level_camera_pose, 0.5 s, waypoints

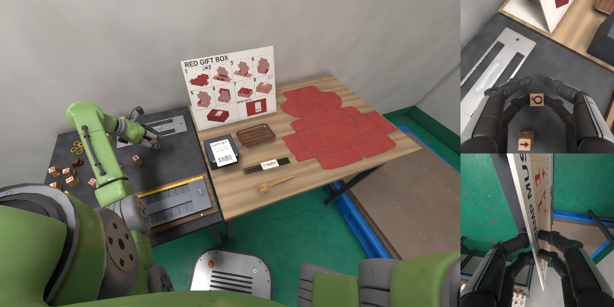R 658 447 -174, 37 93 0, -38 16 91, 0, tips 18 -7 145, 18 7 146, -18 7 146, -18 -6 146. L -306 545 459, 36 84 41, 75 0 -66, 16, tips 18 16 146, 18 -16 146, -18 -18 148, -18 18 147. Base. Head 8 55. Camera 1450, 0 82 57, 100 0 0
R664612206537593500462516591000t500500500i500500500m500500500r500500500 L424636365536584541575500434016t500500500i500500500m500500500r500500500 B500500500 E500500

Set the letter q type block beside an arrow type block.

R664611207537593499462516591001t500523486i500464475m501465478r500538470 L424646361540583539570500428016m500509497r500491497
